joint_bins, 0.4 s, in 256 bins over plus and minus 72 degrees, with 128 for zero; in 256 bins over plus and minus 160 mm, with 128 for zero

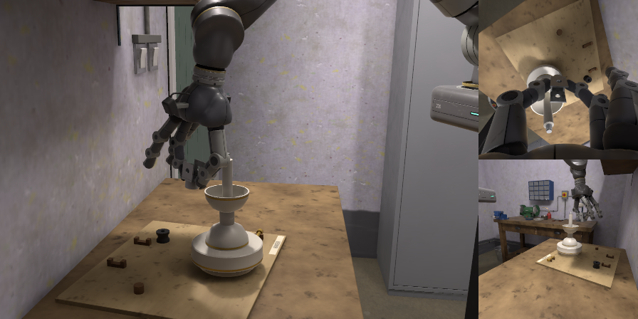R joints 4 47 14 84 -37 51 61, 734 30 228, 16 -9 -98, 58 -80 16, 22, tips 0 -24 175, 30 95 177, 0 21 177, -30 95 176. Torso joints 916. Camera 856 937 482, -22 -94 -24, -97 23 1

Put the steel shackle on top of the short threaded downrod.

145 113 142 141 131 138 82 13 128 128 128 128 128 128 128 128 128 128 128 128 128
